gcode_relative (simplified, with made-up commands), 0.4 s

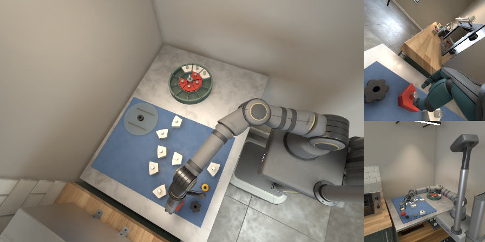R 446 446 75, 0 -1 -100, 23 97 0, 17, tips 12 19 104, 13 60 105, 6 37 62. Base. Camera 374 345 855, 24 -28 -93, -90 -43 -10

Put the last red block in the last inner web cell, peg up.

G91 G1 X0.6 Y0.1 Z-13.7 A0.0 B0.0 C0.0 S6.8
M100 (thumb) 0.2 5.5 0.0
M100 (index) 0.1 -6.6 0.1
